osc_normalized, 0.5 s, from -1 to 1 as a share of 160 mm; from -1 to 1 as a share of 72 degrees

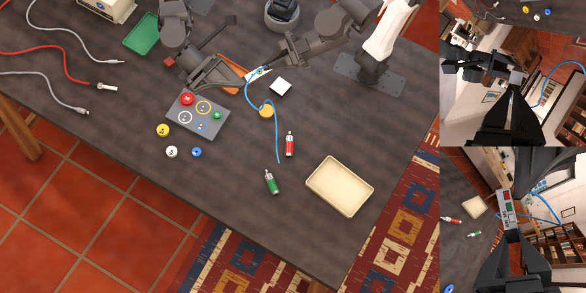R 398 59 308, 27 93 -23, 33 14 93, 21. L 351 104 342, 62 -69 -37, 60 72 -35, 8. Camera 1154 409 1799, -36 -19 -91, -45 89 -1

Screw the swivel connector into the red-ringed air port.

[0.052, 0.157, 0.025, 0.139, 0.039, 0.338, 0.70, 0.005, -0.016, 0.057, -0.202, -0.121, -0.424, 0.39]
